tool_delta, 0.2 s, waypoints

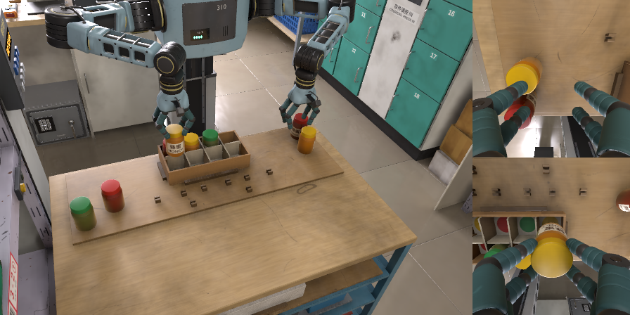R -144 662 882, -1 100 1, -92 0 -38, 32, tips 19 -23 130, 19 25 131, -19 24 131, -19 -23 131. L 240 714 1031, -1 100 0, -93 -1 -38, 55, tips 18 35 131, 19 -36 131, -19 -36 131, -19 36 131. Base. Camera 855, 3 65 76, 100 -5 0

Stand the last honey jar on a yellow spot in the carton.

R501498499501501500485t499520493i500468486m500469486r500531486 L510454520501500500501t500500500i500500500m500500500r500500500 B500500500
